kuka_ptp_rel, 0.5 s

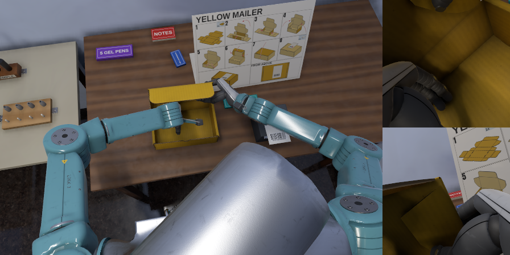R joints 39 41 -64 95 28 -10 96, 517 -64 906, 9 89 -44, 99 -10 0, 6, tips 16 35 123, 21 54 124, 4 56 124. L joints 72 16 -102 86 45 -66 83, 456 27 808, -27 -1 -96, -96 3 27, 44, tips 15 -20 125, 21 -81 127, 4 -75 125. Torso joints 349. Base. Camera 113 44 1736, 33 -7 -94, -17 -99 1

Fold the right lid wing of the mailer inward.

R: PTP_REL {A1 -0.05, A2 -0.03, A3 0.03, A4 -0.01, A5 -0.04, A6 -0.01, A7 -0.01}
R: GRIP(0.0)
R: SET_thumb({thumb_x 0.9, thumb_y 1.0, thumb_z -0.5})
R: SET_index({index_x 0.2, index_y -1.3, index_z 0.3})
R: SET_middle({middle_x -0.1, middle_y -2.3, middle_z 0.0})
L: PTP_REL {A1 0.14, A2 0.24, A3 0.09, A4 0.76, A5 -0.81, A6 -0.15, A7 0.66}
L: GRIP(43.6)
L: SET_index({index_x 0.2, index_y 8.0, index_z -0.9})
L: SET_middle({middle_x 0.0, middle_y 0.8, middle_z 1.0})
